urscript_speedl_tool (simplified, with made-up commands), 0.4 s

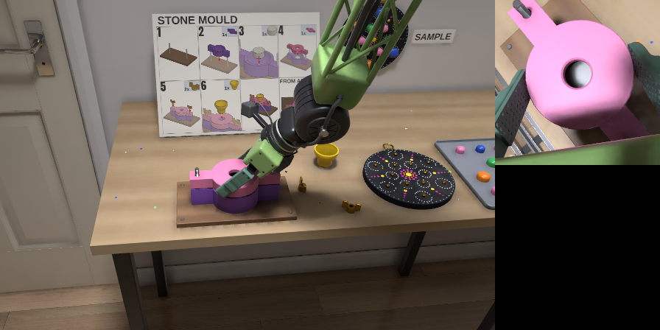R -12 533 666, -59 78 23, 36 0 93, 95. Base. Camera 605, 2 60 80, 100 -3 0

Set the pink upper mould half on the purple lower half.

speedl(in_tool([-0.004, 0.001, 0.005, 0.00, 0.00, 0.00]), a=5)
rq_move(0)
set_base([0.000, 0.000, 0.000])
